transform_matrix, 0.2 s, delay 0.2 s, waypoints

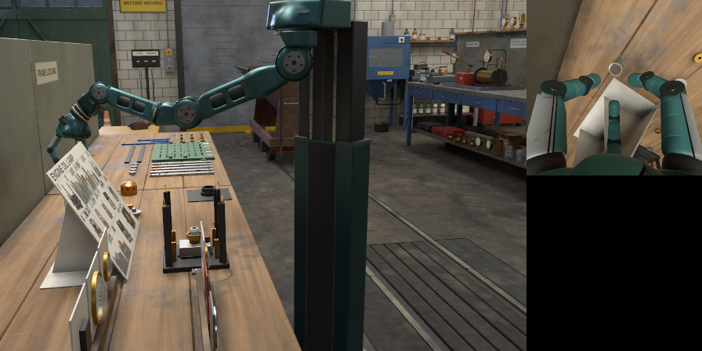R 529 -507 178, 14 -10 -98, -79 59 -18, 45, tips 0 -30 152, 27 15 152, -26 15 152. Base. Camera 1306 969 517, -73 -65 -23, -66 75 -1
matrix: -0.601 -0.786 0.144 0.529 -0.799 0.593 -0.102 -0.507 -0.005 -0.176 -0.984 0.178; gripper: 0.045; thumb: 0.000 -0.030 0.152; index: 0.027 0.015 0.152; middle: -0.026 0.015 0.152
base: 0.000 0.000 0.000

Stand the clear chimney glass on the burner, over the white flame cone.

matrix: -0.595 -0.791 0.141 0.529 -0.804 0.585 -0.107 -0.507 0.002 -0.177 -0.984 0.148
